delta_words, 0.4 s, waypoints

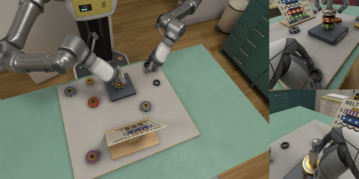R -51 631 466, 37 87 33, 68 -1 -74, 37, tips 13 14 129, 16 87 127, 7 48 69, -11 45 61. L 85 722 613, -49 87 8, 17 0 99, 25, tips 15 -20 122, 17 -76 124, 7 -47 80, -11 -43 71. Base. Camera 1561, 2 84 53, 100 -3 0

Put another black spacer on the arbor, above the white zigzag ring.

R left 29 up 26 near 61 tipaway 0 open 13t498492505i500508508m500499510r500498510 L left 2 down 3 tipaway 0 close 10t501493500i501508500m500500499r500500500 B500500500
